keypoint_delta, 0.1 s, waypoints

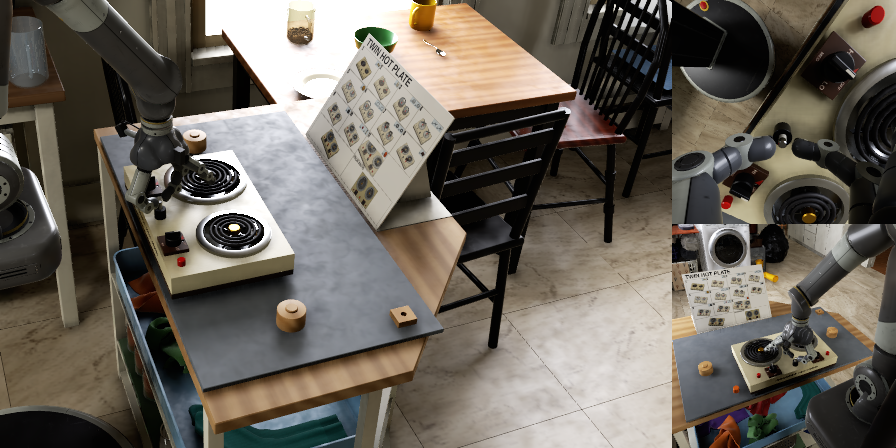R -271 1082 1495, 0 100 1, 56 0 83, 16, tips 0 -21 158, 30 121 160, 0 19 160, -30 120 161. Base. Camera 2050, 5 59 80, 100 -8 0

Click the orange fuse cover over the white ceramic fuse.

R500490500492500489508500511t500493500i500503497m500508500r500504497 B500500500
